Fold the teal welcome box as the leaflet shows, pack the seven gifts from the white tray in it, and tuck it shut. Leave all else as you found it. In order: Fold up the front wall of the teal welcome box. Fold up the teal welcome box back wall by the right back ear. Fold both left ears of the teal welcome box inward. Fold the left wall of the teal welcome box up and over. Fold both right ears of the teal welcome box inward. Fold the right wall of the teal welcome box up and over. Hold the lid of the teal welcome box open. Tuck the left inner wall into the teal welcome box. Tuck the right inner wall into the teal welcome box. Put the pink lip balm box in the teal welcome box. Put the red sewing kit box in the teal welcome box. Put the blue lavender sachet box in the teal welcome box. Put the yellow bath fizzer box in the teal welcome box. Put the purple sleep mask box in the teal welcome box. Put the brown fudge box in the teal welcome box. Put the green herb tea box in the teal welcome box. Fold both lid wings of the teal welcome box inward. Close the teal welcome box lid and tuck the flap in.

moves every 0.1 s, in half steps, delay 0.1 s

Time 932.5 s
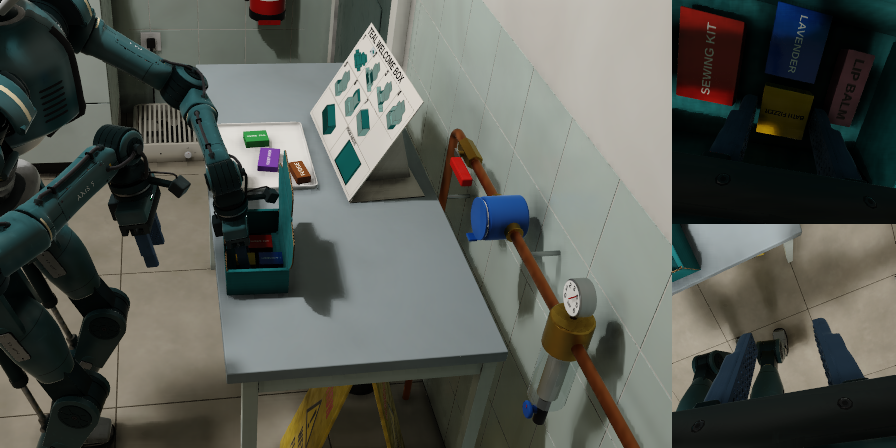C537 R438733531521598500500500400050e388691467 L473787594520598503512500401046e433724661

L496404514500494500500
L488418532500488500504
L476448568500476500500
L462480600500464500505e478500588
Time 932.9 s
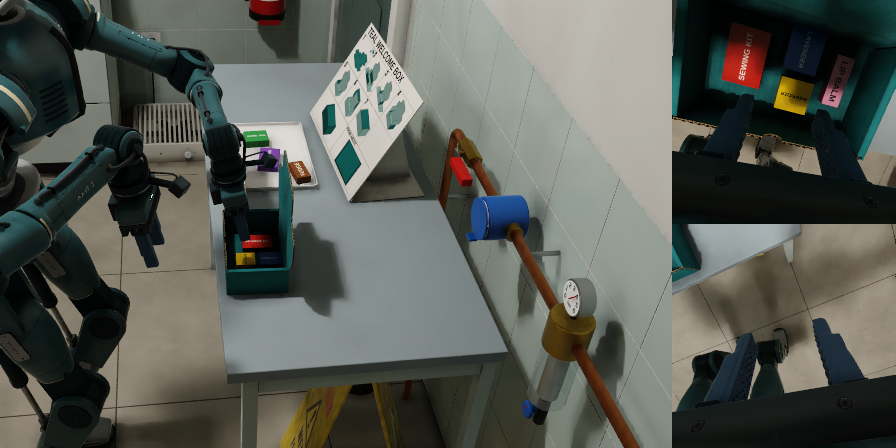C537 R438733531521598500500500400050e388691467 L472768599521598503519499402052e437717667

L456498618502458500500e466504600
L458500622502456502504e456502600
L468502624500454502500e450498596
L480506626500454502500
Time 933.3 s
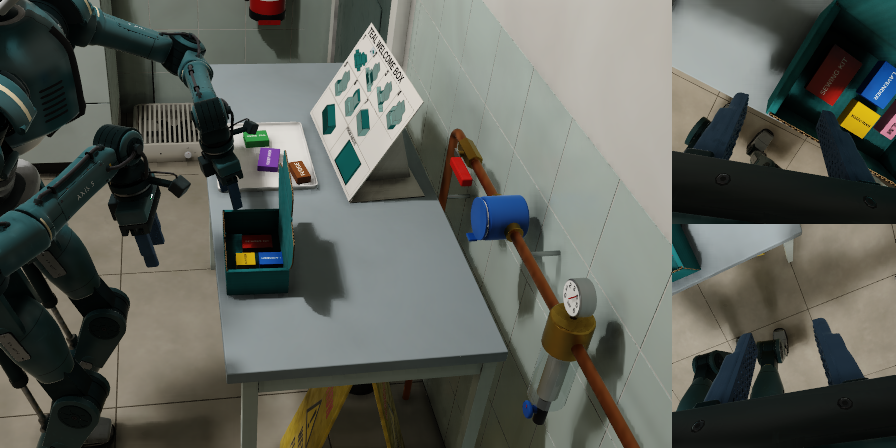C537 R438733531521598500500500400050e388691467 L463767625518598510548500412061e430717687

L496512626502450502500
L512512624502444500500
L528516620500440500500
L538520616500440502505e468484538
